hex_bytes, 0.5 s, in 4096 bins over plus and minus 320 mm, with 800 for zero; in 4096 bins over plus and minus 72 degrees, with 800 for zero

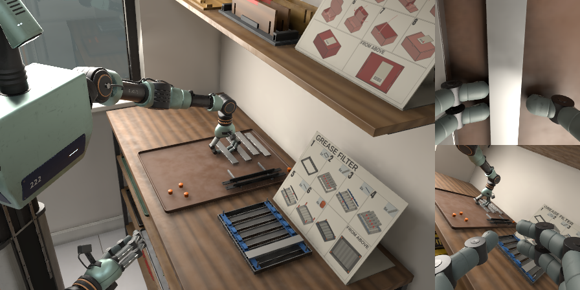R -188 720 703, 42 1 91, 77 -53 -35, 18, tips 0 -18 146, 12 17 147, -12 17 147. L 53 970 1474, 1 100 0, -92 1 -40, 33, tips 0 26 129, 12 -25 130, -12 -24 130. Base. Camera 974, 1 53 85, 100 -2 0

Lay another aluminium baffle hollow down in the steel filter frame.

7FE8017FF800800800DAF800800800800800800800800800808802805800800800BD0800804807800800800800800800800800800
